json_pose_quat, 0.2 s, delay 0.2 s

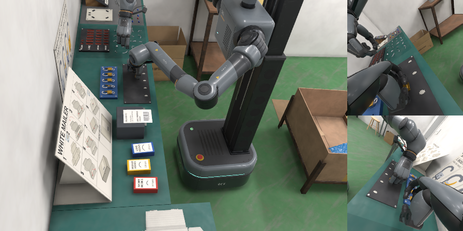R 572 -123 101, 0 -1 -100, 24 97 -1, 4, tips 17 32 107, 25 61 109, 6 44 75, -13 40 67. L 532 9 11, 0 2 -100, -11 99 2, 0, tips 17 -36 107, 25 -57 109, 6 -44 70, -13 -40 62. Camera 687 1324 1040, -20 -69 -69, -98 17 11
{"right": {"position": [0.572, -0.123, 0.101], "rotation": [0.001, -0.123, -0.992, 0.004], "gripper": 0.004, "thumb": [0.017, 0.032, 0.107], "index": [0.025, 0.061, 0.109], "middle": [0.006, 0.044, 0.075], "ring": [-0.013, 0.040, 0.067]}, "left": {"position": [0.532, 0.009, 0.011], "rotation": [0.002, -0.053, 0.999, 0.009], "gripper": 0.000, "thumb": [0.017, -0.036, 0.107], "index": [0.025, -0.057, 0.109], "middle": [0.006, -0.044, 0.070], "ring": [-0.013, -0.040, 0.062]}}

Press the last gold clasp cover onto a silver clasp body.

{"right": {"thumb": [0.017, 0.031, 0.107], "middle": [0.006, 0.043, 0.075], "ring": [-0.013, 0.040, 0.066]}, "left": {"position": [0.571, 0.030, 0.037], "rotation": [0.002, -0.053, 0.999, 0.008], "thumb": [0.019, -0.041, 0.104], "index": [0.025, -0.052, 0.106], "middle": [0.006, -0.044, 0.067], "ring": [-0.013, -0.040, 0.059]}}
